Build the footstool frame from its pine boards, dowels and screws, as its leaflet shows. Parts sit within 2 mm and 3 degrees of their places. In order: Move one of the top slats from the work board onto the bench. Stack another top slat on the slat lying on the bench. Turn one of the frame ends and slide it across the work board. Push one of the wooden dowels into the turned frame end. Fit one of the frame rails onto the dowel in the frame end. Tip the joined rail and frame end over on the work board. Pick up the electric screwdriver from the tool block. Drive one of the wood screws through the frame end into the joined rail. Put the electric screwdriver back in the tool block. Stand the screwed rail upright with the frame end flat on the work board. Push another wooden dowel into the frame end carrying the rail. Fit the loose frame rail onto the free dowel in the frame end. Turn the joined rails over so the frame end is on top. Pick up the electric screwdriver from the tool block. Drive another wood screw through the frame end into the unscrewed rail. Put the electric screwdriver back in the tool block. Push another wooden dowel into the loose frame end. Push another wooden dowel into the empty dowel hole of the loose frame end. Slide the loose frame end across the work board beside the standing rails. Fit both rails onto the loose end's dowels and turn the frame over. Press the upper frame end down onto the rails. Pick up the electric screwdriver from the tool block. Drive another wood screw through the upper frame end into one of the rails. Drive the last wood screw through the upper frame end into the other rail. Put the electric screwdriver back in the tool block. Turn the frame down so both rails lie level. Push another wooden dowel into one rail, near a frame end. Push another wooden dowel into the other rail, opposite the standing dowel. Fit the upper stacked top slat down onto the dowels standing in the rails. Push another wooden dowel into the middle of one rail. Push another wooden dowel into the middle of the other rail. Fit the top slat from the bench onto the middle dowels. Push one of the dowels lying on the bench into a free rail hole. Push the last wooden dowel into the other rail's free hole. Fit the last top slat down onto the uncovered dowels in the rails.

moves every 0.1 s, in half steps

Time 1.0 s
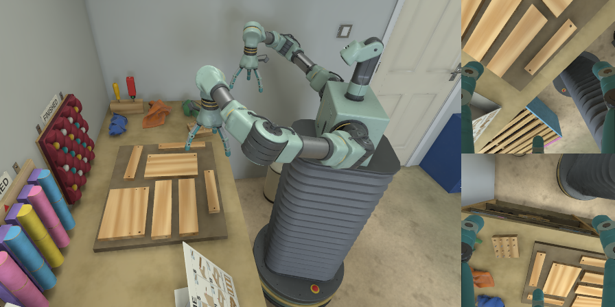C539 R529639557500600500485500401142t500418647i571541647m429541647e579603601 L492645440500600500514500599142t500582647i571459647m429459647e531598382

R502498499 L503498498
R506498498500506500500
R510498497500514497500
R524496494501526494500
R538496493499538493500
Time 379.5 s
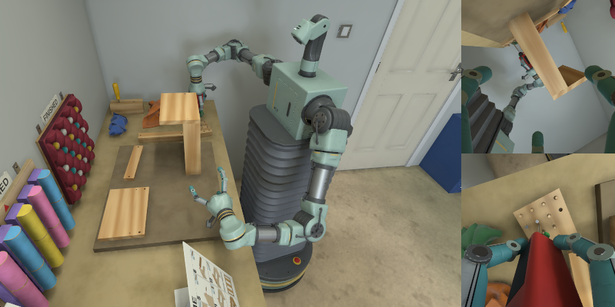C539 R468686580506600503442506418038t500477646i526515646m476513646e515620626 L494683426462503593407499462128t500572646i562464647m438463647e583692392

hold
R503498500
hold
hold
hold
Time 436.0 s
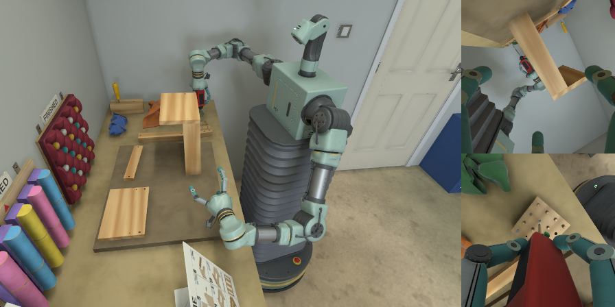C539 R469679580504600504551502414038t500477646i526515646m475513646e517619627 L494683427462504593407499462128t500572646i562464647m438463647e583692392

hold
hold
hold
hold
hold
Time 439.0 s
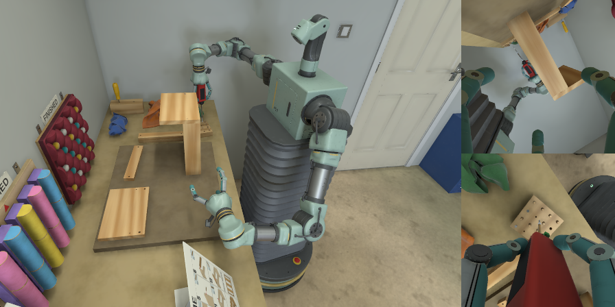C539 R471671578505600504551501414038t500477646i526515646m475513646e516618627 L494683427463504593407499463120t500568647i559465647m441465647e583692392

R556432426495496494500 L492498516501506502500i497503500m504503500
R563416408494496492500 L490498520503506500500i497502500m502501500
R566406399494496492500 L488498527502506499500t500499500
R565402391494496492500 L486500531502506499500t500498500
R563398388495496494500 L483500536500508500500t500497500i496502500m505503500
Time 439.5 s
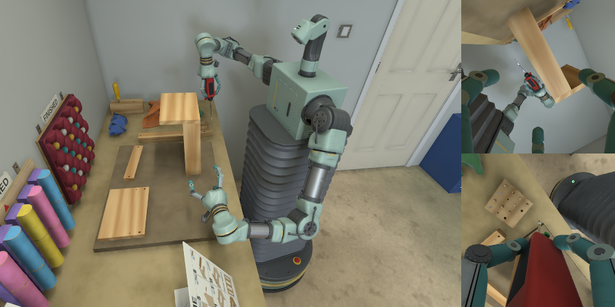C539 R485652557510600500554495416038t500477646i526515646m476513646e505617620 L491684433468502595405500468109t500564646i554469647m446469647e578692394

R556396386495498494500 L479498539501508502500t500486501i482510500m519511500
R547394385495500494500e399452396 L479498544501508502500t500495500i494504500m506504500
R540394383495502494500e410432387 L478498547503508500500t500501500i504498500m495497500
R535394382496504495500e425418386 L478500550502508499500
R526392381498506497500e436410375 L478500553502508499500
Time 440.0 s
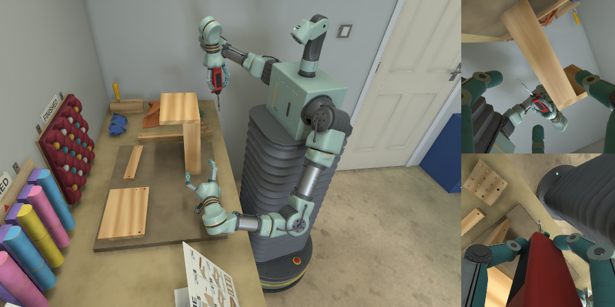C539 R494630532513599497553491416038t500477646i526515646m476513646e484605598 L485684443474501597403500474104t500561647i552470647m448470647e571693398

R515392379499508498500e450408374 L478500553500508500500t500502500
R503392376500510500500e464408376 L478498553501508502500
R491396381498512501500e486400381 L479498552501508502500
R478398380501516504500e504396391 L481498550
R462400385502520506500e517396395 L482498549500506500500
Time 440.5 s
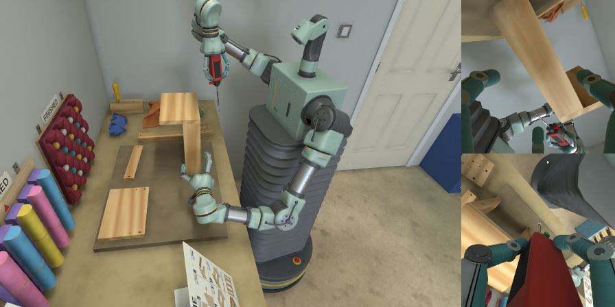C539 R493609508513599497546491412038t500477646i526515646m476513646e478583571 L481684454479500598402500479107t500562647i553469647m446469647e563693404

R446408388505524509500e527400391 L487498545
R429416393506526511500e539404394 L489496541500504500500
R412434403507530512500e544414397 L493498536500504500500
R403452418505530514500e541432400 L493498533
R413478441505528514500 L495498526
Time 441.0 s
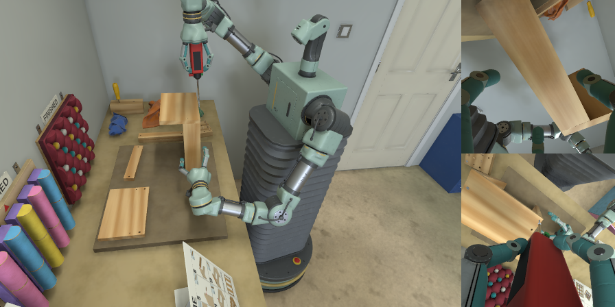C539 R474592483505600500526499403038t500477646i526515646m475513646e486563547 L478684463483500598402500483107t500562647i553469647m446469647e558694408

R432500464504522512500 L497498522
R458520482503514508500 L499496518
R481530495501508504500 L501496517
R496524501
hold
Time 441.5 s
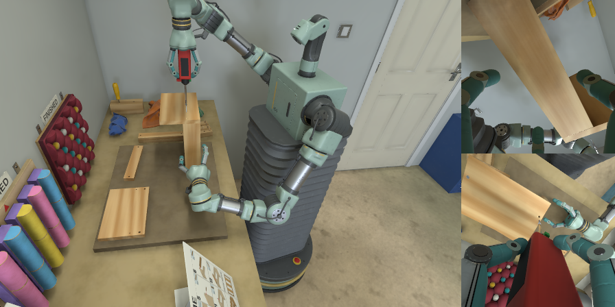C539 R466597479501600502517502401038t500477646i526515646m476513646e485563540 L477684467483500598402500483107t500562647i553469647m446469647e557694411

hold
hold
hold
hold
hold
R504498505
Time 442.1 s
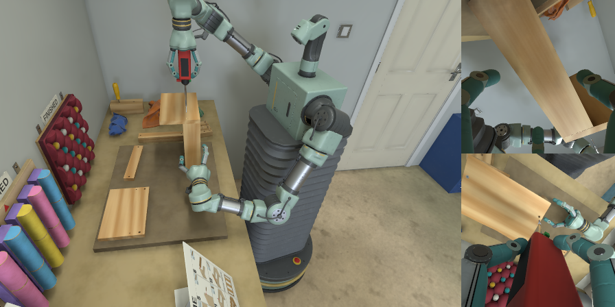C539 R466597479501600502517502401038t500477646i526515646m476513646e485564541 L477684466482500598402500482107t500562647i553469647m446469647e557694411

hold
hold
hold
hold
L499498521
L495498539
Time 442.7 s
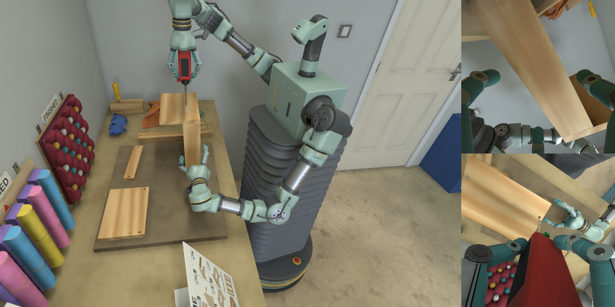C539 R467597479501600502517502401038t500477646i526515646m476513646e485564541 L477684467482500598402500482107t500562647i553469647m446469647e557694411

L493498556
L491496557
L494498551e485506537
L495496539
L500498523
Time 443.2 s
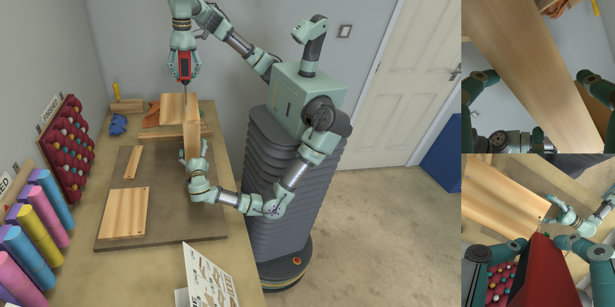C539 R467597480501600502517502401038t500477646i526515646m476513646e485564541 L475685477483500598402500483107t500562647i553469647m446469647e555696418

hold
hold
hold
Lt500493500i497501500m503502500
Li492505500m508505500
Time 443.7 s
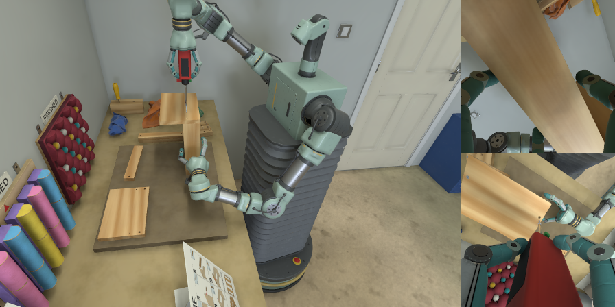C539 R467597479501600502517502401038t500477646i526515646m476513646e485564541 L475685479482500598402500482104t500559647i552470647m448470647e555696419

Lm508505500
Lt500501500i497502500m504502500
Lt500503500
Lt500489499i484509498m516509498
Lt500473496i466519491m533520491
Lt500463492i457525483m543525483
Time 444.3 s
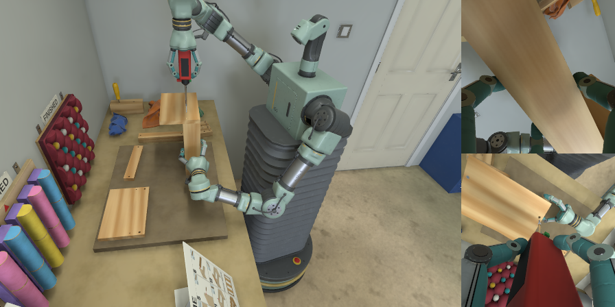C539 R467597479501600502517502401038t500477646i526515646m476513646e485564541 L475685479483500598402500483080t500556647i537475646m464475646e555696419

Lt500468494i473521490m527521490
Li492520496m509519496
Lt500476497i512516502m488516502
Lt500482499i506508502m493508502
Lt500485499i509506502m491506502
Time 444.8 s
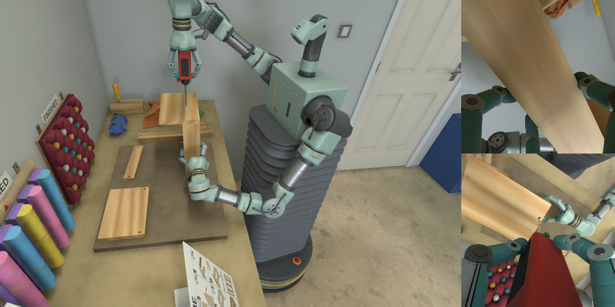C539 R467597479501600502517502401038t500477646i526515646m476513646e485564541 L475685479483500598402500483065t500556646i523477644m477477644e555696419

Lt500487500i509504502m491504502
Lt500489500i510504502m490504502
Lt500492500i508503501m492503501
L503496500t500493500i506503500m494503500
Lt500494500i506503500m494503500
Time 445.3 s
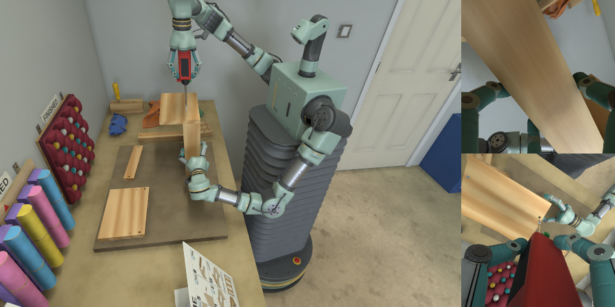C539 R467597479501600502517502401038t500477646i526515646m476513646e485564541 L475685479483500598402500483076t500556647i532474646m468474646e555696419

R503500500 Li505503500
R503506500 Lt500493500i505504501m495504501
R500512503499500498500 Lt500494500
R500514503 Li503503501m497503501
R501510502 Lt500495500i502503500
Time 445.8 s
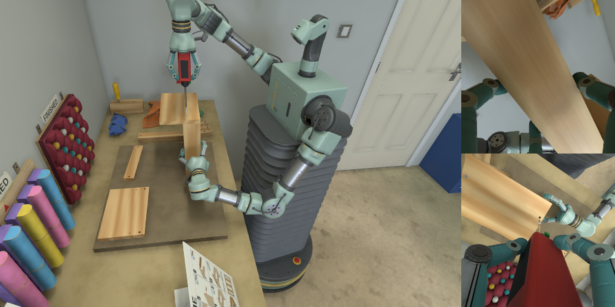C539 R466599480501600501517501401038t500477646i526515646m476513646e484566542 L475684479483500598402500483081t500556647i537474647m464474647e555696419

Lm498503500
hold
Li502503500
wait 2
R504500502
R504504502
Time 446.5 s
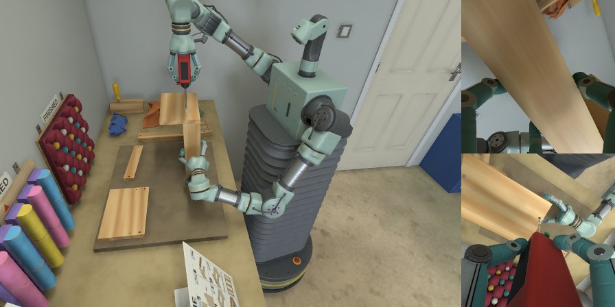C539 R466600480501600501517501401038t500477646i526515646m476513646e483566542 L475684479483500598402500483082t500556647i538473646m463473647e555696419

R507508502
R507508502
R507510502
R506510501
R506510501
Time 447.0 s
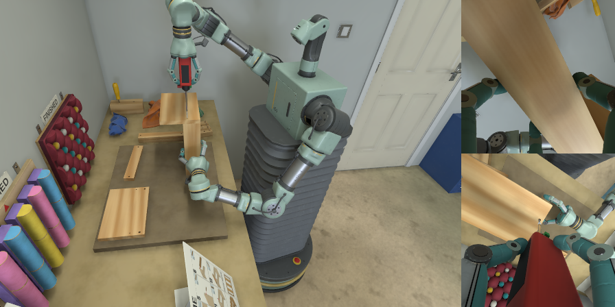C539 R467603480501600501517501401038t500477646i526515646m476513646e482569543 L475684479483500598402500483082t500556647i538473646m463473647e555696419

R504508499
R503508500
R503508500
R504510502
R504510502
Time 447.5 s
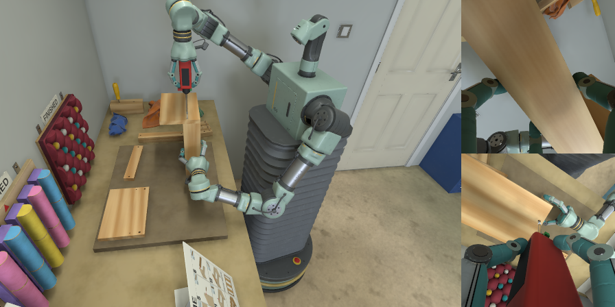C539 R467606480501600501517501401038t500477646i526515646m476513646e480571544 L475684479483500598402500483082t500556647i538473646m463473647e555696419

R503510500
R503510500
R503508500
R504506502
R504502502
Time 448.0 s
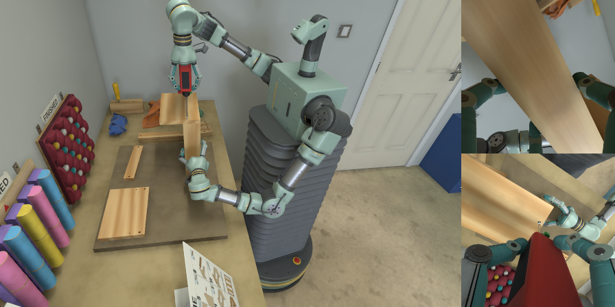C539 R467609480501600501517501401038t500477646i526515646m475513646e479573544 L475684479483500598402500483082t500556647i538473646m463473647e555696419

hold
R503500500
hold
hold
R503496500
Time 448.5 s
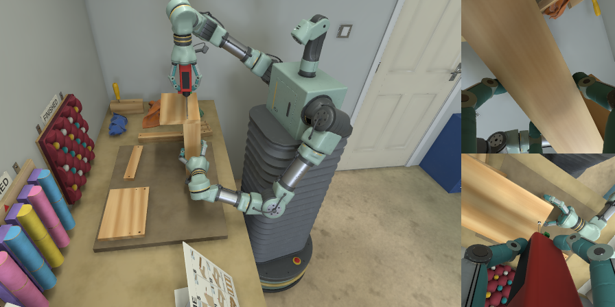C539 R467609480501600501517501401038t500477646i526515646m476513646e479573544 L475684479483500598402500483082t500556647i538473646m463473647e555696419

hold
hold
hold
hold
hold
R504500499
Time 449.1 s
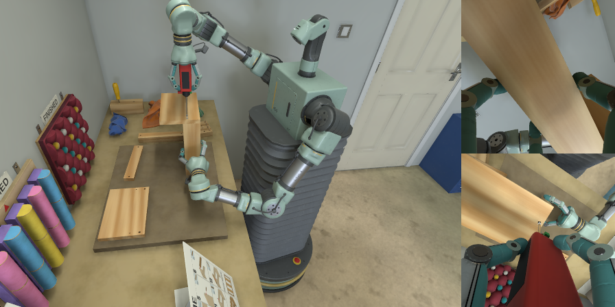C539 R467609480501600501517501401038t500477646i526515646m475513646e479573544 L475684479483500598402500483082t500556647i538473646m463473647e555696419

R503506500
R503510500
R503516500
R503520500
hold
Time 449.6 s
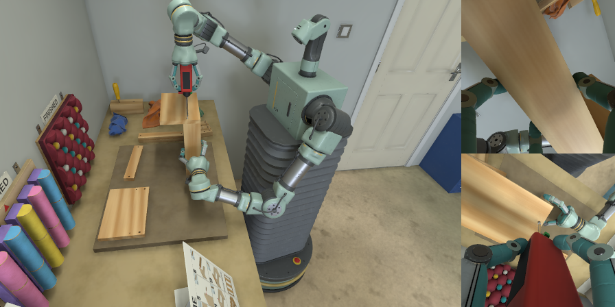C539 R467609480500600501517500402038t500477646i526515646m476513645e479573545 L475684479483500598402500483082t500556647i538474646m462474647e555696419

R498522501
hold
hold
R500522500
hold
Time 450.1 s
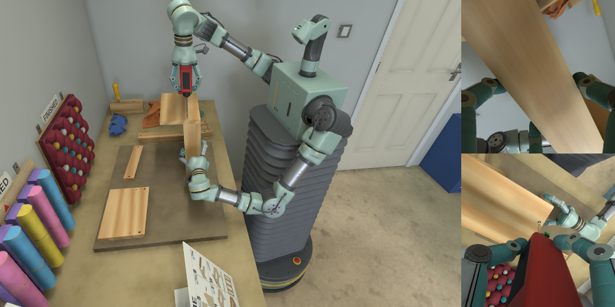C539 R467610480500600501518500402038t500477646i526515646m476513645e479574545 L475684479483500598402500483082t500556647i538474646m462474647e555696419

hold
R500522500
hold
hold
hold
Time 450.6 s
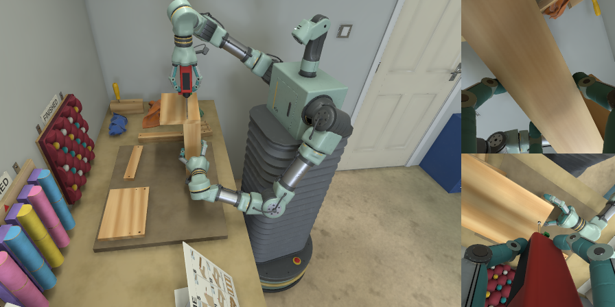C539 R467610480500600501518501402038t500477646i526515646m476513645e478574545 L475684479483500598402500483082t500556647i538473646m462474647e555696419

R501522502
hold
hold
R500522500
hold
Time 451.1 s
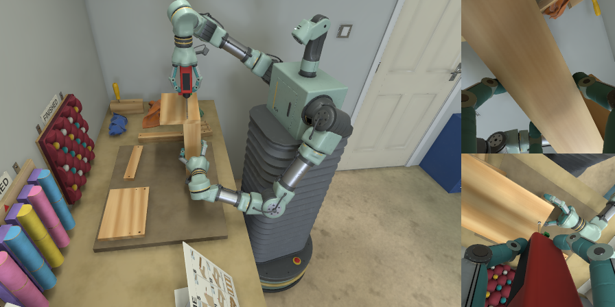C539 R467611480500600501518500402038t500477646i527515646m476513645e478574545 L475684479483500598402500483082t500556647i538473646m462474647e555696419

hold
hold
R502522499
hold
hold
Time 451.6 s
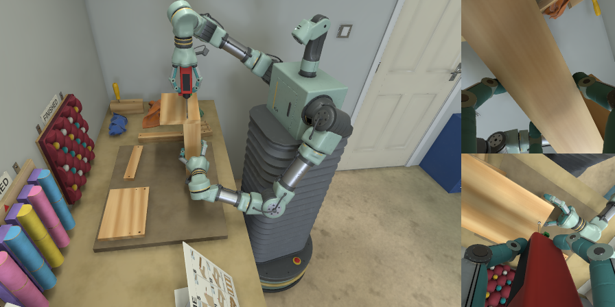C539 R467611480500600501518501402038t500477646i527515646m476513645e478575545 L475684479483500598402500483082t500556647i538473646m462474647e555696419

R501522502
hold
hold
R500522500
hold
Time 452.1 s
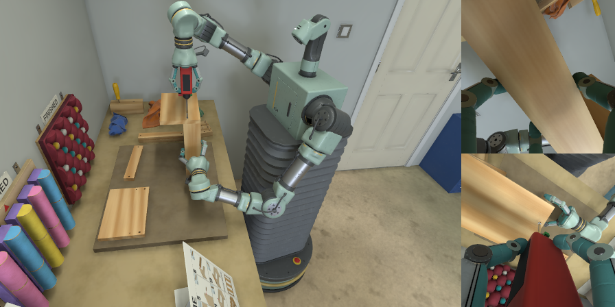C539 R467611480500600501518501402038t500477646i527515646m476513645e478575545 L475684479483500598402500483082t500556647i538473646m462474647e555696419

hold
hold
R500522500
hold
R501522502
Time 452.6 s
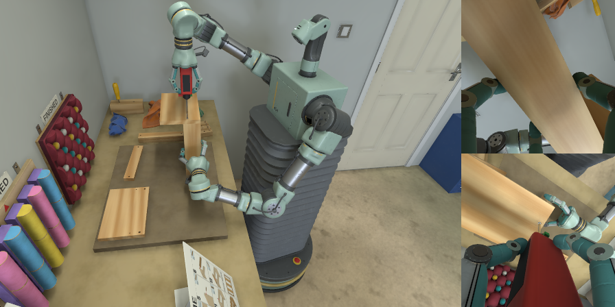C539 R467612480500600501518501402038t500477646i527515646m476513645e478575545 L475684479483500598402500483082t500556647i538473646m462474647e555696419

hold
hold
R502522499
hold
hold
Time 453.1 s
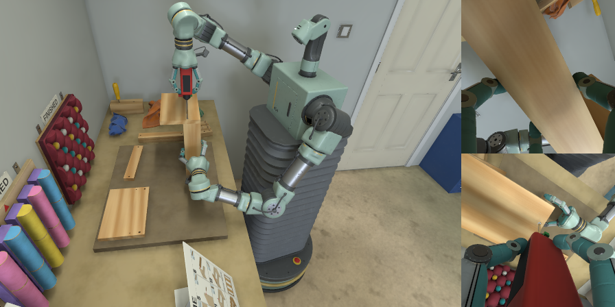C539 R467612480500600501518501402038t500477646i527514646m476513645e478575545 L475684479483500598402500483082t500556647i538473646m462474647e555696419

R500522500
hold
R501522502
hold
R501522502
